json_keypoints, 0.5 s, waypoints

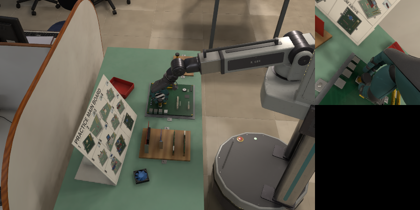R 604 307 68, -12 -6 -99, 93 35 -13, 28, tips 15 26 122, 23 69 123, 6 69 123, -8 32 78, -18 32 70. Base. Camera 96 1384 1228, 31 -63 -71, -90 -44 0
{"arm": {"points": [618.7, 313.7, 186.6, 581.9, 298.4, 70.8, 626.5, 315.1, 64.4], "thumb": [15.1, 25.6, 121.7], "index": [23.4, 68.6, 122.7], "middle": [6.5, 68.8, 122.6], "ring": [-8.4, 31.5, 78.0], "little": [-18.5, 32.3, 70.1]}, "base": [0.0, 0.0, 0.000]}

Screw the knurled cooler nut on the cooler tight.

{"arm": {"points": [605.5, 321.4, 186.9, 601.8, 282.5, 70.9, 607.1, 329.9, 64.8], "thumb": [15.0, 25.7, 121.7], "middle": [6.1, 69.1, 122.2], "ring": [-8.4, 31.5, 77.9], "little": [-17.7, 32.2, 69.6]}, "base": [0.0, -0.1, 0.000]}
